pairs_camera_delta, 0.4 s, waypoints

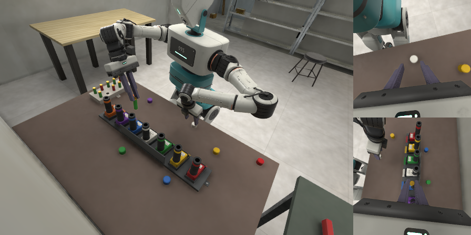R -189 -92 772, 23 85 47, -65 49 -57, 16. L 84 13 967, 15 47 87, 75 52 -41, 57. Base. Camera 747, 9 -71 -70

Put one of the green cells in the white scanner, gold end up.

R: position x=+52 y=+68 z=-28 rotation rx=-1.2 ry=+7.8 rz=+7.7 grip=-16 | L: position x=+22 y=+1 z=+22 rotation rx=+2.5 ry=-1.3 rz=-4.1 | base forward=+0 left=+0 turn_left=+0.0
